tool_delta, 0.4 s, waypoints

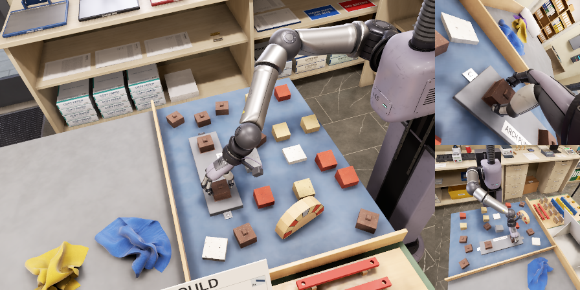R -76 830 598, 0 100 0, -97 0 -25, 43, tips 13 11 104, 20 66 105, 6 66 105, -9 36 47. Base. Camera 868, -7 73 68, 100 10 0

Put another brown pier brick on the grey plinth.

R500500499500500500503t500498500i500502500m500502500r500500500 B500500500
